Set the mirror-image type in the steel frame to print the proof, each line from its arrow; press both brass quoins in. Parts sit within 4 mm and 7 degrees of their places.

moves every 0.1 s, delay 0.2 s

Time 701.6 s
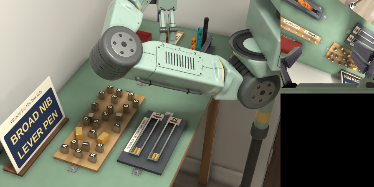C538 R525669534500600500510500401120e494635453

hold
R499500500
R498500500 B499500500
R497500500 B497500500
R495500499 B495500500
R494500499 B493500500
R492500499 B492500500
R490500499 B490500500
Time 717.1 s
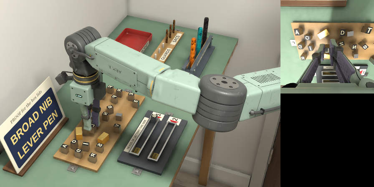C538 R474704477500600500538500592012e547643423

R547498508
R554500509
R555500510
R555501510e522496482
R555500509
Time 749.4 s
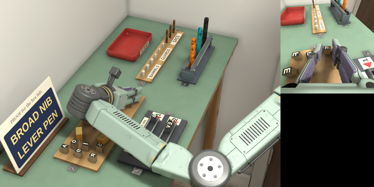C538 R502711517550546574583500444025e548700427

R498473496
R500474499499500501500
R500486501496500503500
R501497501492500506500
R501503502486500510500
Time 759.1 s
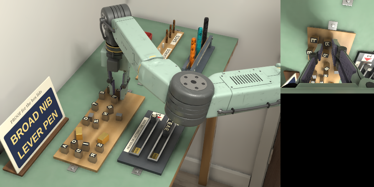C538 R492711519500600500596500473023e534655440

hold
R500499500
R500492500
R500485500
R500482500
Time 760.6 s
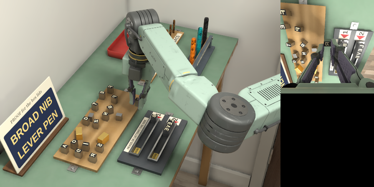C538 R508702495495600502594505467016e550651417

R532501452501504501500
R526503462500503501500
R517506474
R508512488
R502514497
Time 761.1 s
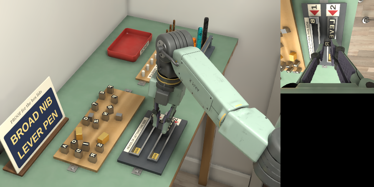C538 R523703473491600503592509462016e576657397

R500510501
hold
hold
hold
R500501501501500500500
R500503502
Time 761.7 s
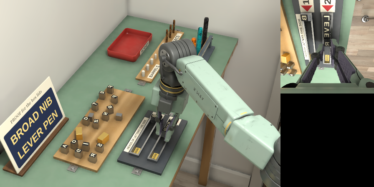C538 R525707471492600503592508462016e579659395

R500505501
R500506501
R500505501
R500505501
R500504502
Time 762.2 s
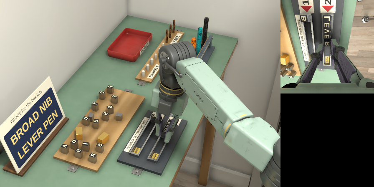C538 R525709472492600504592509462016e579660395

R501502502
R501500502
hold
hold
R500500501500500500510
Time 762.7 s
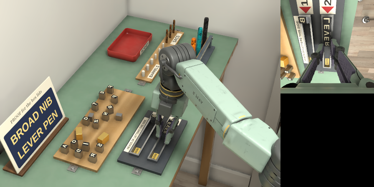C538 R525711473492600504592509462016e579661395

R500500501500500500507
hold
hold
R500496500
R500490500
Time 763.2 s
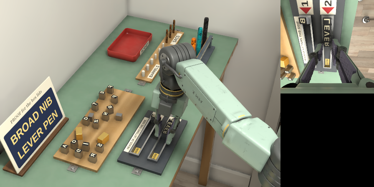C538 R525711473492600503592509462023e579661395

R497485502
R491484506500499499500
R480487513499498499500
R468494520499496498500
R461499525499495497500
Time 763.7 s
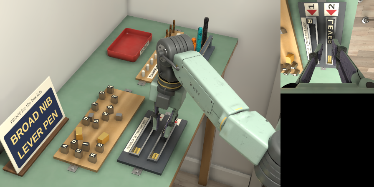C538 R522705474493600503592508463023e577658397

R459501527499495497500
R459500527499495498500
R459500527499495498500
R464502523499496498500
R473504517499497499500
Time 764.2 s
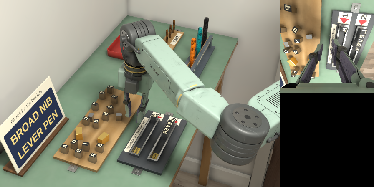C538 R503704487498600501596502470023e556653411

R485505509
R494503503
R498501501501500500500
hold
R500500500
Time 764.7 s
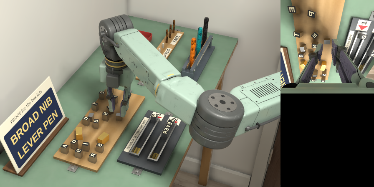C538 R493705494500600500597500474023e546653421

R501503500
R500507500500499500500
R500512499
R500515500
R500513500
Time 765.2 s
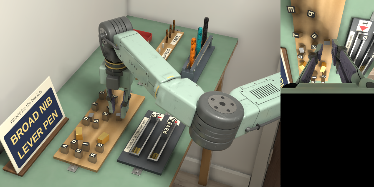C538 R493707494500600500597500474023e546654421

R500507500
hold
hold
R500500500500500500490
hold
hold
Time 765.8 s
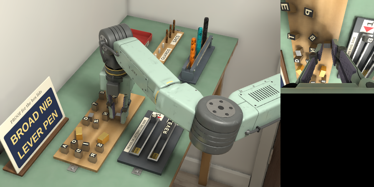C538 R493711494500600500597500475023e546656420

hold
R500496500
R500489500500500500497
R500483500500500500497
R500482500
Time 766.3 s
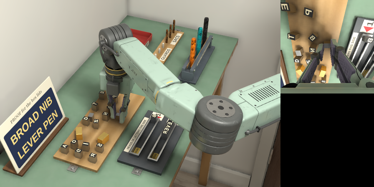C538 R493711494500600500597500475016e546656420

R503486497500500501500e502497498
R509490493500501501500
R519494485500503501500
R530497476500504502500
R538499470501505503500
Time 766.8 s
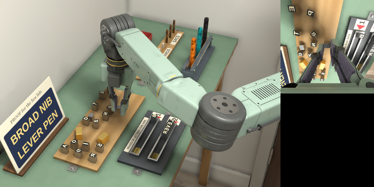C538 R494704492499600500597501474016e548653419

R540500468501505503500
R539501469501505502500
R539501469501505502500
R534502473501504502500
R526504480501503501500
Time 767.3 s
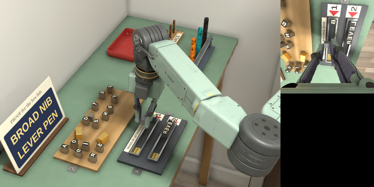C538 R512703478494600502594506466016e567655403

R515509489501502500500
R506513497
R501512501
hold
hold
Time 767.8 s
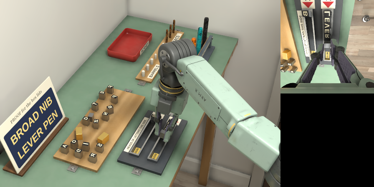C538 R524707469491600504592509462016e581660394

hold
R500501500
R500504501
R500505502
R500506502
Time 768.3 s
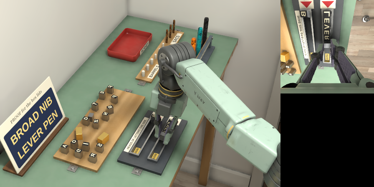C538 R524708470492600504592509462016e581660394

R500505501
R500505501
R500504501
R501502502
R501500502
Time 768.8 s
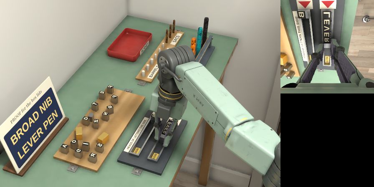C538 R524711470492600504592509462016e580661395

hold
R500500501
hold
hold
R500500501500500500507
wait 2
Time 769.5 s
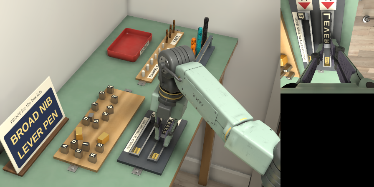C538 R524711471492600504592509462016e580661395

hold
R500496499
R500490499
R497484503500501500500
R491482510
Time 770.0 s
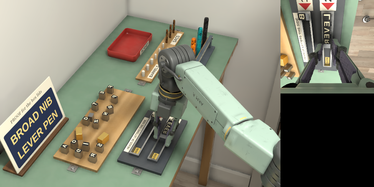C538 R524709471492600504592509462023e580661395

R482486521499502499500
R473493533499504498500
R467499540499505497500
R464500544499505498500
R463500543499504498500
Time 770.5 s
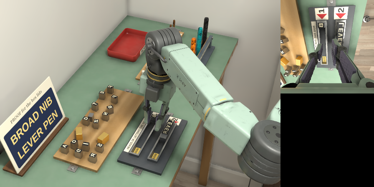C538 R516704481494600503590507458023e569656401

R464500542499504499500
R463500543499504499500
R464500543499505499500e465501546
R469501538499504499500
R477505528499503499500
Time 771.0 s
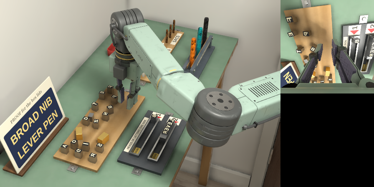C538 R497704503499600501587502451023e545653422

R486505515
R494503506
R498501501
hold
hold
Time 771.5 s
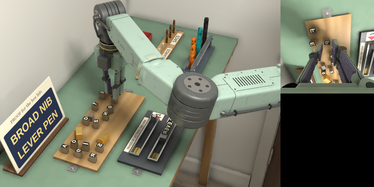C538 R488705513500600500585500448023e536654437

R500505500
R500509500
R500513500500501500500
R500512500
R500509500
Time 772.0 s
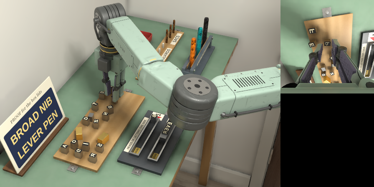C538 R488708513500600500585500448023e536655437

hold
hold
R500500500500500500490
hold
hold
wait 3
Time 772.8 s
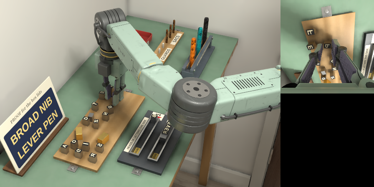C538 R488711513500600500585500447023e536657436

hold
hold
R500498500
R500492500
R500486500
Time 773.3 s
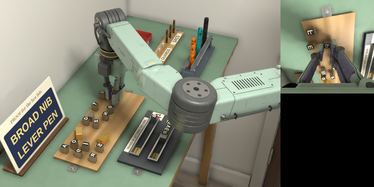C538 R488711513500600500585500447016e536657436

R500482500
R501483498
R506487492500499500500
R512492483501498501500
R522496470501497501500
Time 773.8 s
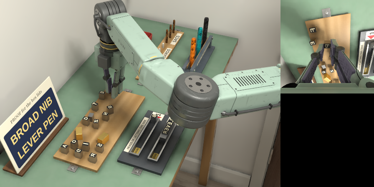C538 R488704513500600500585500447016e536653436

R530499459501496501500
R534500454501495501500
R534500452501495502500
R535500451501496502500
R536501451501496501500e549509458
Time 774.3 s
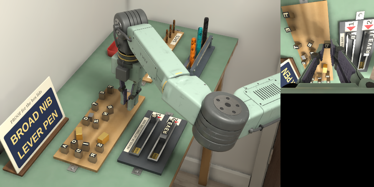C538 R502702495496600502588504453016e548653419

R535500452501495501500e552510462
R533501455501495501500e553512466
R527503463e545509475
R518507475500498500500e531510484
R509512488e515507493
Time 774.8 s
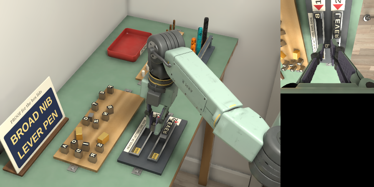C538 R519702471492600504591509460016e574657398

R503513498
R500510501500500500500
hold
hold
hold
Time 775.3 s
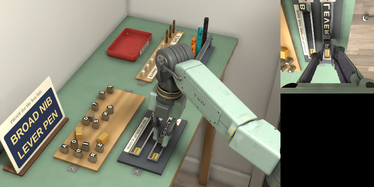C538 R522707467492600503592509462016e582660394

R500501501
R500503502
R500505502
R500505501
R500505501
R500505501
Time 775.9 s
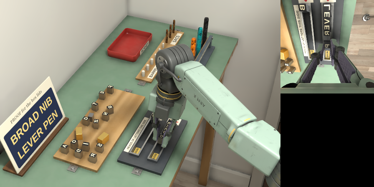C538 R522709467492600504592509462016e582661394

R501504502
R501502502
R501501502
hold
hold
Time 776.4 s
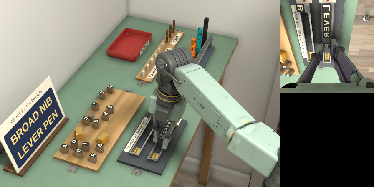C538 R523711468492600503592509462016e582662394

R500500501500500500510
R500500501500500500507
hold
hold
R500498500
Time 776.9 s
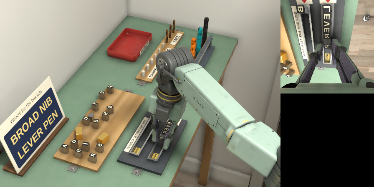C538 R523711468492600503592509462023e581662394

R500493500
R499487501
R494484506
R487485514500499499500
R477491526500498498500
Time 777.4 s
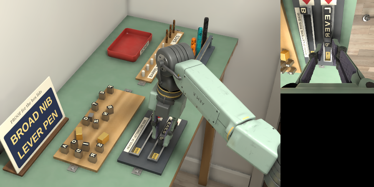C538 R522707469492600503592509462023e581660394

R468497536499498498500
R464500542499498498500
R464500542499497499500
R464500541499497499500
R464500541500498499500
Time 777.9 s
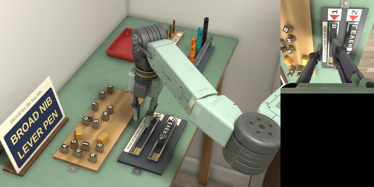C538 R508704485495600502593505465023e562655406

R463500542500498499500
R463500541500497499500
R463500542499497499500
R464501541499497499500
R472503532
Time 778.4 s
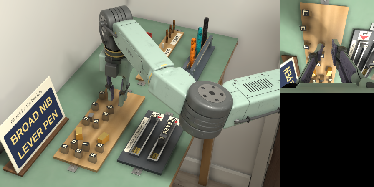C538 R490704506499600501595501469023e542652427

R481505521500499500500
R491505509
hold
R499500499
hold
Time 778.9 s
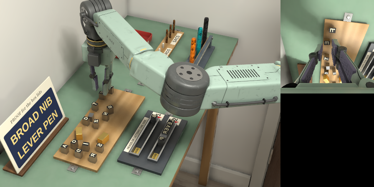C538 R479705518501600500596499471023e532653445

R500501500
R500505500
R500509500
R500512500500499500500
R500512500
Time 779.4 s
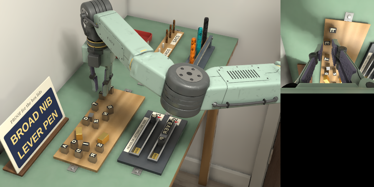C538 R479707518500600500596500471023e532654445

R500509500
hold
hold
R500500500500500500490
hold
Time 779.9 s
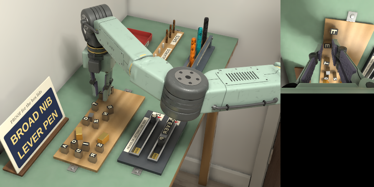C538 R479711518500600500596500472023e532655445

hold
hold
hold
R500500500500500500496
R500499500
